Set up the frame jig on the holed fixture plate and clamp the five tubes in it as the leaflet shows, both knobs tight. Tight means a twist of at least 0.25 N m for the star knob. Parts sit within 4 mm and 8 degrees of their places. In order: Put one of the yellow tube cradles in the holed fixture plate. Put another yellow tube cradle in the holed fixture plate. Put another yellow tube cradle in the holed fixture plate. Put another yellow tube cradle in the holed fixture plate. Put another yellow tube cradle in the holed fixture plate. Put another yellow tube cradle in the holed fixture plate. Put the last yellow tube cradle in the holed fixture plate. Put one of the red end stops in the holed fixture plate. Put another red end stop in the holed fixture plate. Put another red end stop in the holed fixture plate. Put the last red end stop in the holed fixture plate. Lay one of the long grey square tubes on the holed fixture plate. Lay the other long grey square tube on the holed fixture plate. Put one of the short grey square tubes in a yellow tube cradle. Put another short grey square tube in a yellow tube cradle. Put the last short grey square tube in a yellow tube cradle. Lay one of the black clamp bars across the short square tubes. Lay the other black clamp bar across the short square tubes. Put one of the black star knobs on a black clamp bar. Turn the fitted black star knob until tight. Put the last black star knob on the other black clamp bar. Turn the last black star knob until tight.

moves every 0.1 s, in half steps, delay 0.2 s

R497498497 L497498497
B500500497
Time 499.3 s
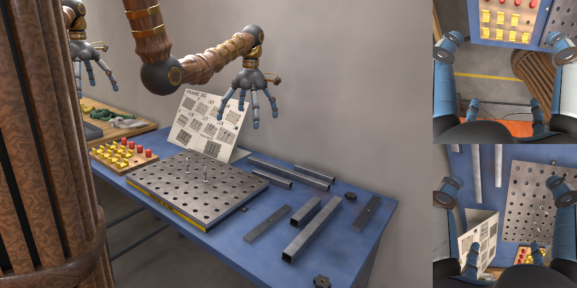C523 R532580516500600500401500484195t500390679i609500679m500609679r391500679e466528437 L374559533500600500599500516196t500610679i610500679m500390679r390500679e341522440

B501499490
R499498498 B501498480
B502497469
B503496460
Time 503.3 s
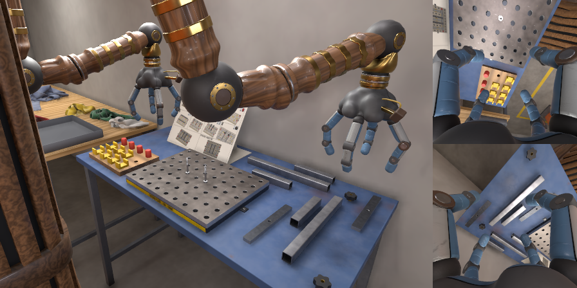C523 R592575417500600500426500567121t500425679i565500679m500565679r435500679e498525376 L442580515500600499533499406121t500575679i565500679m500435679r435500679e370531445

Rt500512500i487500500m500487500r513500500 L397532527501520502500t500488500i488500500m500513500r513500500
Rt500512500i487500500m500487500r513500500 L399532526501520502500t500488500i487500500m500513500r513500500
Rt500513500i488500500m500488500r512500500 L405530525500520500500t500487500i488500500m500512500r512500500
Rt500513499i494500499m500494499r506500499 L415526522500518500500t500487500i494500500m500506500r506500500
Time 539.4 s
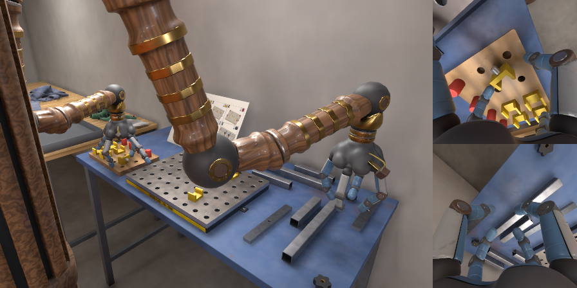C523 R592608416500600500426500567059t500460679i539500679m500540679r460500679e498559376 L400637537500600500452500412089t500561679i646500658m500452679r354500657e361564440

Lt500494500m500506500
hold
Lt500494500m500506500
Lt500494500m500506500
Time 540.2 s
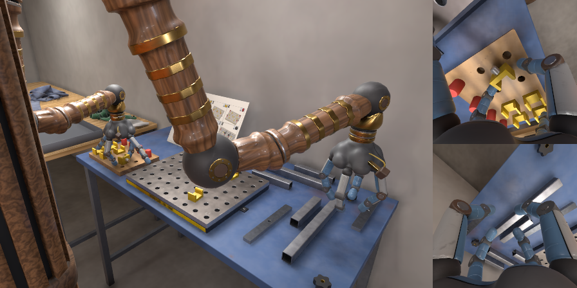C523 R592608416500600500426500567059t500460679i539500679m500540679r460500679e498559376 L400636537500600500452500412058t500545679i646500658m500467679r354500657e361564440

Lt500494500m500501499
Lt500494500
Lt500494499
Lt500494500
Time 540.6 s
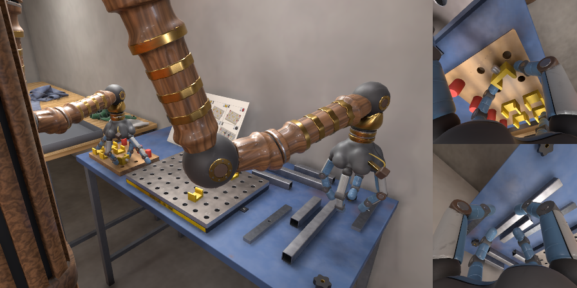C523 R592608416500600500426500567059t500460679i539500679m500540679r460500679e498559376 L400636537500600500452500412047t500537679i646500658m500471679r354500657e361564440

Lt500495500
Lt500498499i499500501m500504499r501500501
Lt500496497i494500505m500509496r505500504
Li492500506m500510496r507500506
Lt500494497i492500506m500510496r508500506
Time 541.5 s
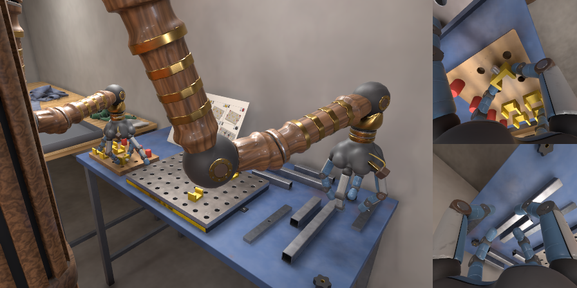C523 R592608416500600500426500567059t500460679i539500679m500540679r460500679e498559376 L400636537500600500452500412041t500532678i635500666m500472678r364500665e361564440

L498484501i493500504r508500505
L498480501i493500504r508500505
L498474501i493500504r509500505
L498472499
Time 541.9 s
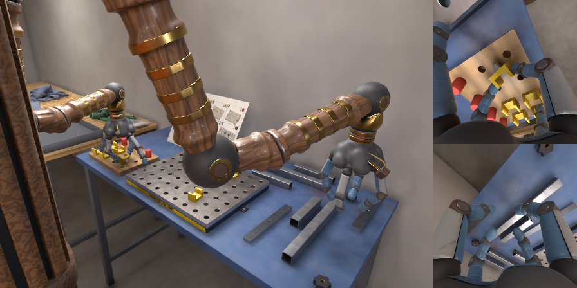C523 R592608416500600500426500567059t500460679i539500679m500540679r460500679e498559376 L400634537500600500452500412041t500532678i627500671m500472678r372500671e361564440

L499468498i494500503r505500502
L499466498i495500503r504500502
L498464501
L498470501
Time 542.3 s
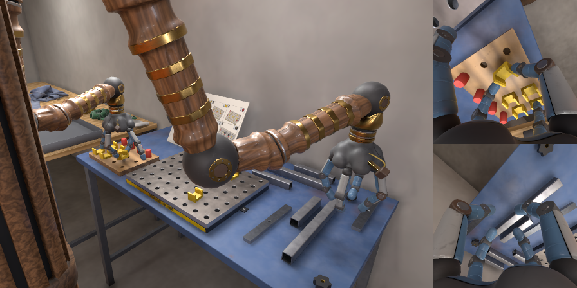C523 R592608416500600500426500567059t500460679i539500679m500540679r460500679e498559376 L400628537500600500452500412041t500532678i620500675m500472679r381500676e361564440

hold
L499496498
hold
L498498499
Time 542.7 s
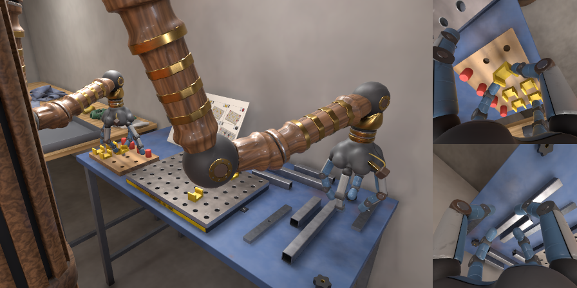C523 R592608416500600500426500567059t500460679i539500679m500540679r460500679e498559376 L400623537500600500452500412041t500532678i616500677m500472679r384500677e362564441

L508498498
L526498497500502500500
L545498499500504500500
L559498497500506500500
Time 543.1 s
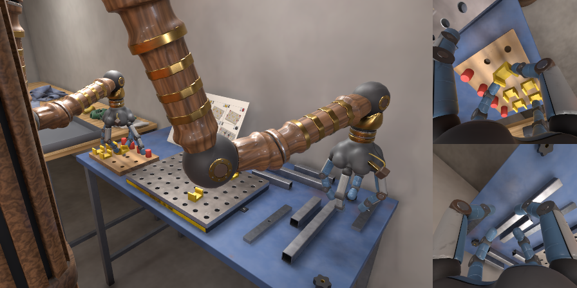C523 R592608416500600500426500567059t500460679i539500679m500540679r460500679e498559376 L403623537500600500451500413041t500532678i616500677m500472679r384500677e362564441

L569498495500508500500
L571498496500506500500
L569498495500506500500
L567498495502506499500
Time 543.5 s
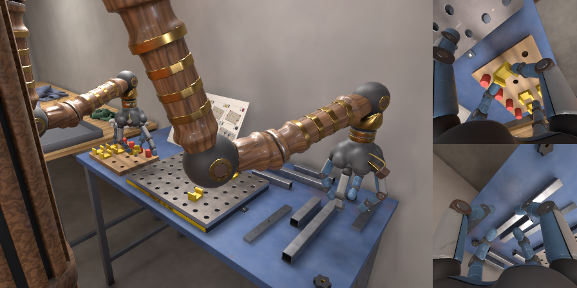C523 R592608416500600500426500567059t500460679i539500679m500540679r460500679e498559376 L416623536499600500448499415041t500532678i616500677m500472679r384500677e366564445

L569498495501506498500t500495498m500509496r501500500
L569498497499506498500
L569498497500506500500
L569498497500508500500
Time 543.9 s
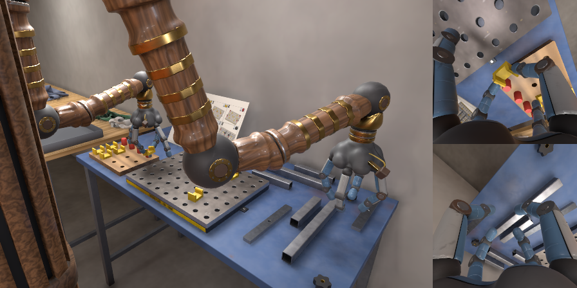C523 R592608416500600500426500567059t500460679i539500679m500540679r460500679e498559376 L431623535499600500444500417041t500532678i616500677m500472678r385500677e372565449

L569498495499508498500
L569496495499506498500
L569496497499506498500
L567498497501506498500
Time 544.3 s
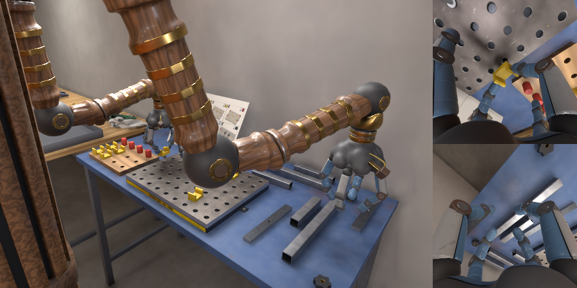C523 R592608416500600500426500567059t500460679i539500679m500540679r460500679e498559376 L450623534499600500439499421041t500532678i616500677m500472678r385500677e382564456

L567498495502506499500
L567498495500506500500
L569498497499506498500
L569500497499506498500
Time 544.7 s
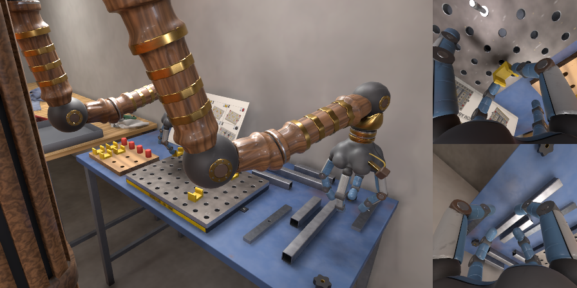C523 R592608416500600500426500567059t500460679i539500679m500540679r460500679e498559376 L463623534499600500436499423041t500532678i616500677m500472678r385500677e388563460

L559500497499506498500
L547502496501506498500
L528500497
L508498498
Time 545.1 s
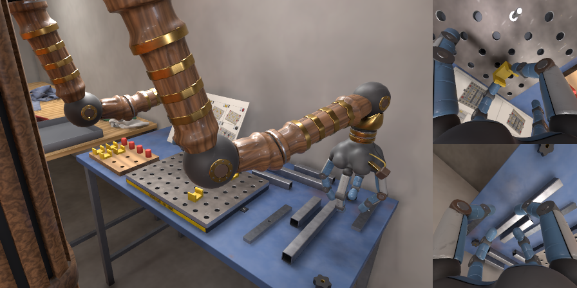C523 R592608416500600500426500567059t500460679i539500679m500540679r460500679e498559376 L478624533499600500432499426041t500532678i616500677m500472678r385500677e398560465

L498498501
hold
hold
hold
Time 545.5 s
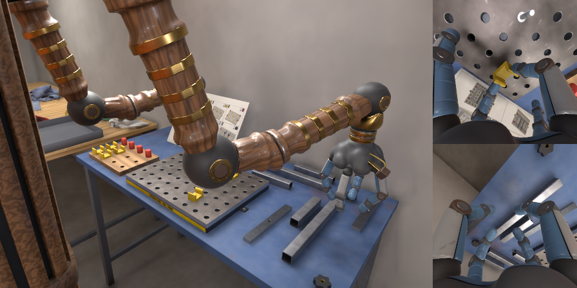C523 R592608416500600500426500567059t500460679i539500679m500540679r460500679e498559376 L481624533500600500432500427041t500532678i616500677m500472678r385500677e400560466

L495502503
L493506506
L493508506
L496508501
L498506499
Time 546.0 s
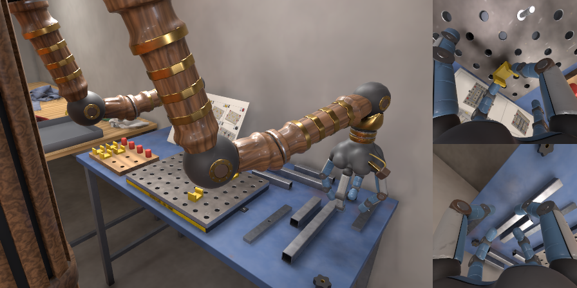C523 R592608416500600500426500567059t500460679i539500679m500540679r460500679e498559376 L480625534500600500432500427041t500532678i616500677m500472678r385500677e400560466

L499506498
L501504496
L503502495
L505500495
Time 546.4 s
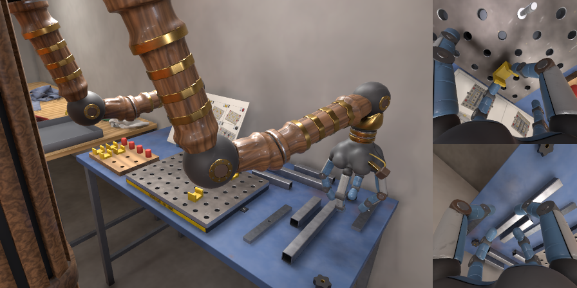C523 R592608416500600500426500567059t500460679i539500679m500540679r460500679e498559376 L480628534500600500432500427041t500532678i616500677m500472678r385500677e400560466

L505500495
L503500495
L501502496
L499504498m501510495
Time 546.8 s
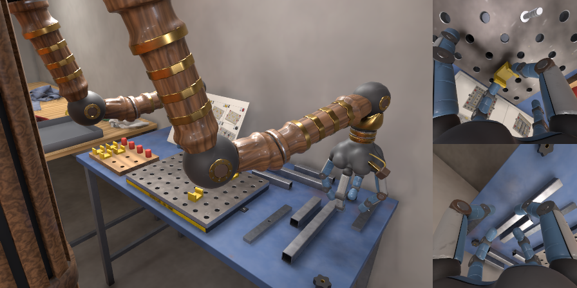C523 R592608416500600500426500567059t500460679i539500679m500540679r460500679e498559376 L482628533500600500432500427041t500532678i616500677m500472678r385500677e401560466

L498504499
L496504501
L496506501
hold
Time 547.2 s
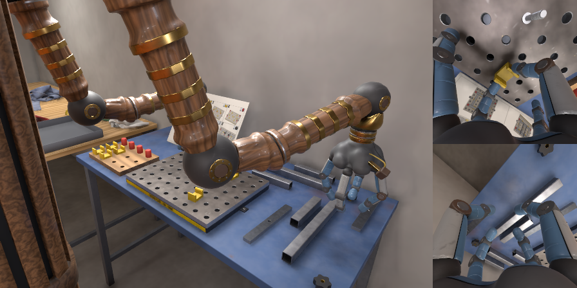C523 R592608416500600500426500567059t500460679i539500679m500540679r460500679e498559376 L482630532500600500432500427041t500533679i616500677m500473678r385500677e401560466

L498500499
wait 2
Lt500496499m500507498
Lt500499499m500502499
Lt500501500m500499500
Lt500501500
Lt500502500m500498500
Lt500503500m500498500
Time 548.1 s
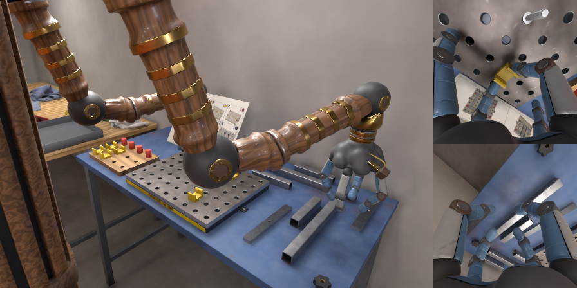C523 R592608416500600500426500567059t500460679i539500679m500540679r460500679e498559376 L482631532500600500432500427043t500534679i616500677m500471678r385500677e401560466

Lt500506500i505500497m500492500r494500497
Lt500507500i517500491m500489500r483500491
Lt500504500i520500489r480500488
Li519500488r481500488
Li512500491r486500490
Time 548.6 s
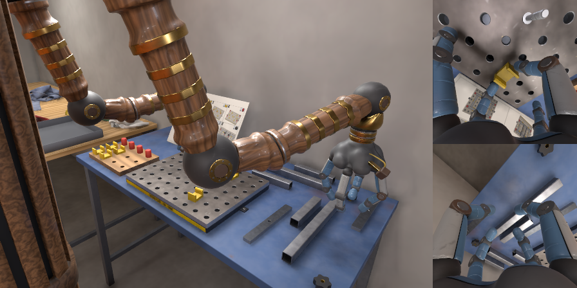C523 R592608416500600500426500567059t500460679i539500679m500540679r460500679e498559376 L482631532500600500432500427056t500540679i622500674m500464678r379500674e401560466

L498492501r490500492
L498482501i505500496r494500495
L496468499i505500496r496500497
L496456499i504500496
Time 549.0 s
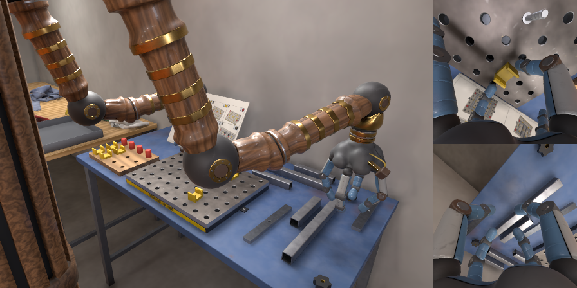C523 R592608416500600500426500567059t500460679i539500679m500540679r460500679e498559376 L482630532500600500432500427063t500541679i640500663m500459678r358500661e401560466

L498444501
L498434501i503500497
L498434501i503500497
L498446501
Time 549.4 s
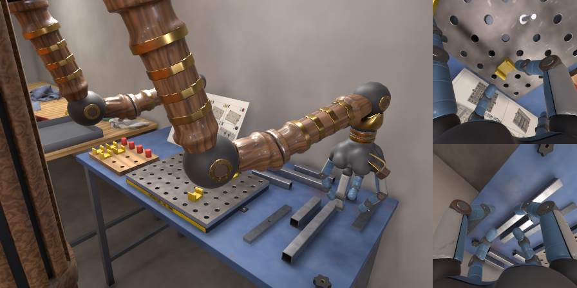C523 R592608416500600500426500567059t500460679i539500679m500540679r460500679e498559376 L482621532500600501432501427063t500541679i642500661m500459678r354500658e401560466

L498468501
Li503500497
hold
Li503500497
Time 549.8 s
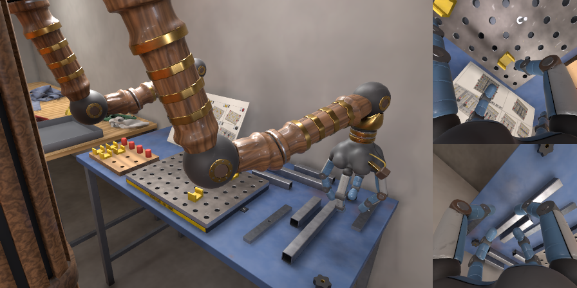C523 R592608416500600500426500567059t500460679i539500679m500540679r460500679e498559376 L482609532500600501432501427063t500541679i641500662m500459678r354500658e402559467

Li503500497
Li503500497
Lt500504501i502500498m500496501r502500501
Lt500520505i495500503m500480505r510500507
Lt500540506i487500508m500456506r522500515
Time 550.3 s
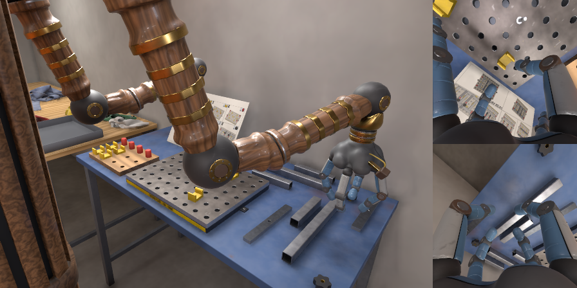C523 R592608416500600500426500567059t500460679i539500679m500540679r460500679e498559376 L482609532500600500432500427063t500541679i638500664m500459678r354500658e402559467

Lt500557500i479500511m500444501r529500517
Lt500547495m500452495r526500514
Li491500503m500471494r516500507
Lt500510497i494500501
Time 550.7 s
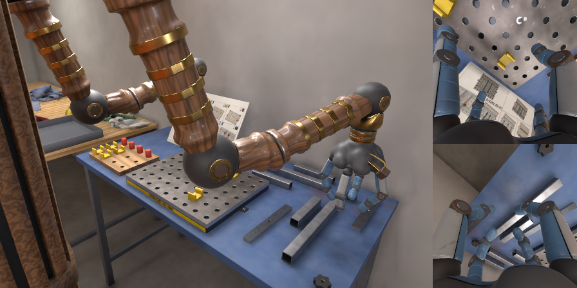C523 R592608416500600500426500567059t500460679i539500679m500540679r460500679e498559376 L482610532500600500432500427163t500593684i619500677m500410684r379500674e402559467

hold
hold
hold
Lt500491500i494500500m500506500r506500500
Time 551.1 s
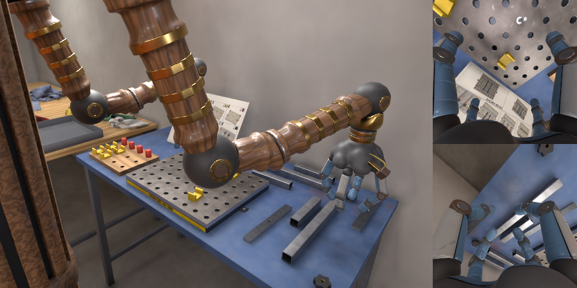C523 R592608416500600500426500567059t500460679i539500679m500540679r460500679e498559376 L482610532500600500432500427196t500610679i610500679m500390679r390500679e402559467

Lt500488500i489500500m500511500r512500500
Lt500489500i488500500m500511500r512500500
Lt500493500i489500500m500510500r511500500
Lt500495500i489500500m500510500r512500500
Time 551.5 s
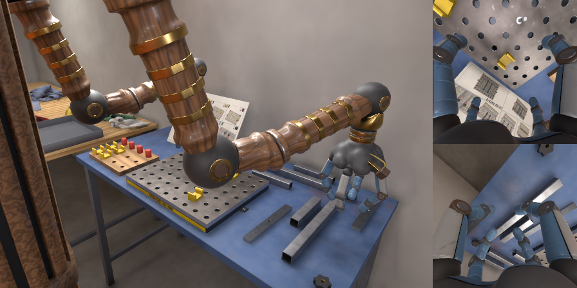C523 R592608416500600500426500567059t500460679i539500679m500540679r460500679e498559376 L482610532500600500432500427181t500600679i601500679m500399680r400500679e402559467

Lt500495499i489500500m500510499r512500500
Lt500494499i489500500m500510499r512500500
Lt500493500i489500500m500510500r512500500
Lt500492500i489500500m500512500r512500500
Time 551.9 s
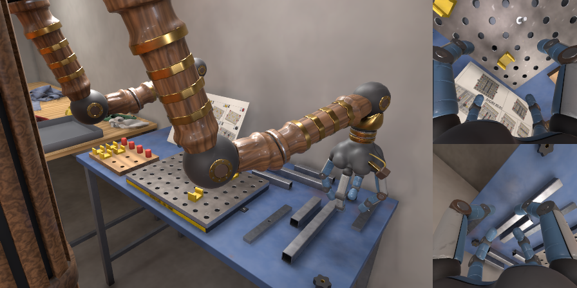C523 R592608416500600500426500567059t500460679i539500679m500540679r460500679e498559376 L482610532500600500432500427161t500592679i587500679m500412679r414500679e402559467

Lt500492500i489500500m500512500r512500500
Lt500491500i488500500m500512500r512500500
Lt500491500i488500500m500512500r512500500
Lt500491500i488500500m500512500r512500500
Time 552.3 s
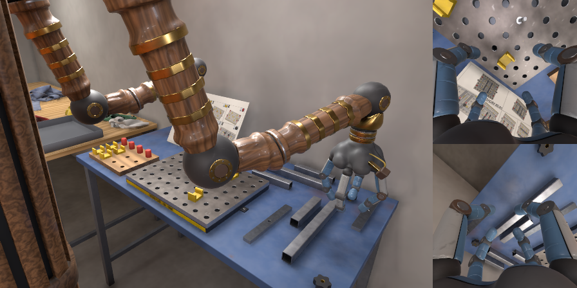C523 R592608416500600500426500567059t500460679i539500679m500540679r460500679e498559376 L482610532500600500432500427137t500582679i574500679m500425679r428500679e402559467

Lt500491500i488500500m500512500r512500500
Lt500489500i488500500m500512500r512500500
Lt500488500i488500500m500512500r512500500
Lt500488500i487500500m500512500r512500500
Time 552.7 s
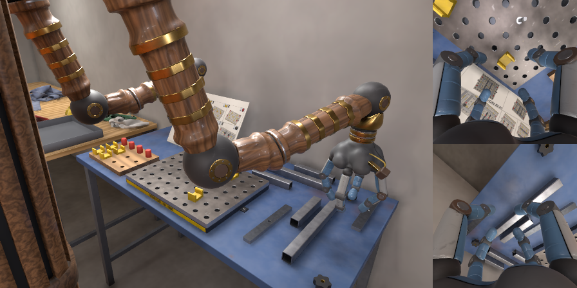C523 R592608416500600500426500567059t500460679i539500679m500540679r460500679e498559376 L482610532500600500432500427111t500570679i560500679m500440679r443500679e402559467

Lt500488500i487500500m500512500r512500500
Lt500488500i493500500m500512500r505500500
Lt500488500i494500500m500506500r505500500
Lt500488500m500504500
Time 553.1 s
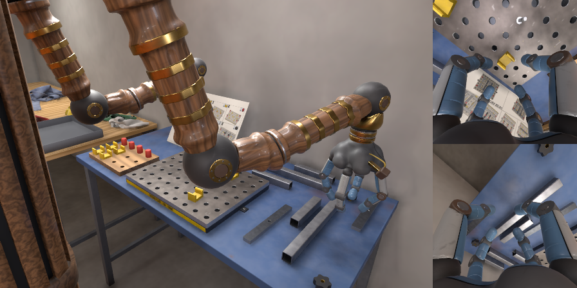C523 R592608416500600500426500567059t500460679i539500679m500540679r460500679e498559376 L482610532500600500432500427081t500555679i544500679m500454679r457500679e402559467

Lt500498500i495500499m500504499r505500499
Lt500497498i491500497m500510497r509500497
Lt500496500i499500500m500501500r501500500
Lt500496499i497500499m500502499r502500499
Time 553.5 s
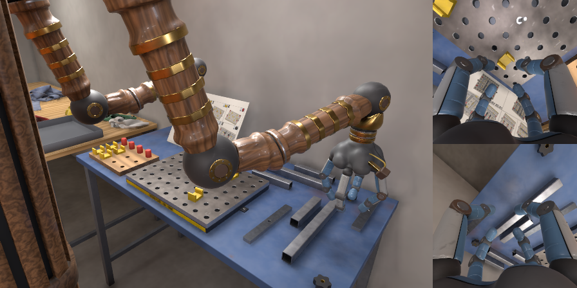C523 R592608416500600500426500567059t500460679i539500679m500540679r460500679e498559376 L482610532500600500432500427064t500544679i539500679m500461679r461500679e402559467

Lt500495499i495500498m500504498r505500498
Lt500501501i503500501m500497501r497500501
Lt500500502
Lt500501501
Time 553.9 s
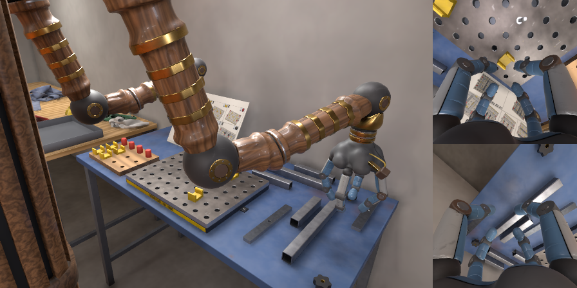C523 R592608416500600500426500567059t500460679i539500679m500540679r460500679e498559376 L482610532500600500432500427054t500539677i534500677m500466677r466500677e402559467

hold
hold
L479502506500496500500i501500500m500499500r499500500
L459506511500490500500
L437510518500486500500r499500500
